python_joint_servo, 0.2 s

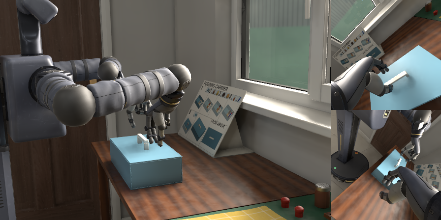R joints 90 99 -84 115 128 -86 -74, 323 -383 191, 0 0 -100, -2 100 0, 24, tips 15 27 125, 24 66 126, 6 66 125, -10 40 66, -21 39 60. L joints 92 2 -87 117 56 -100 100, 395 -106 181, 2 0 -100, -98 18 -2, 40, tips 15 -19 125, 23 -74 126, 7 -74 125, -10 -40 66, -22 -39 59. Torso joints 611. Base. Camera -189 -1437 508, 45 87 -19, 89 -46 -3
right.servo_j([1.579, 1.726, -1.463, 2.012, 2.236, -1.497, -1.291])
right.gripper.move(0.024)
right.move_thumb(0.015, 0.027, 0.125)
right.move_index(0.024, 0.066, 0.126)
right.move_middle(0.006, 0.066, 0.125)
right.move_ring(-0.010, 0.040, 0.066)
right.move_little(-0.021, 0.039, 0.060)
left.servo_j([1.611, 0.042, -1.526, 2.037, 0.973, -1.741, 1.753])
left.gripper.move(0.040)
left.move_thumb(0.015, -0.019, 0.125)
left.move_index(0.023, -0.074, 0.126)
left.move_middle(0.007, -0.074, 0.125)
left.move_ring(-0.010, -0.040, 0.066)
left.move_little(-0.022, -0.039, 0.059)
torso.move(0.611)
base.move(0.000, 0.000, 0.000)

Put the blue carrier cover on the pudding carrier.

right.servo_j([1.576, 1.727, -1.467, 2.016, 2.233, -1.491, -1.292])
right.move_thumb(0.015, 0.028, 0.125)
right.move_index(0.024, 0.067, 0.126)
right.move_ring(-0.010, 0.041, 0.066)
right.move_little(-0.021, 0.039, 0.059)
left.servo_j([1.767, 0.089, -1.507, 2.111, 1.136, -1.714, 1.811])
left.move_thumb(0.015, -0.018, 0.124)
left.move_index(0.023, -0.074, 0.125)
left.move_middle(0.006, -0.075, 0.125)
left.move_little(-0.021, -0.039, 0.059)
torso.move(0.614)
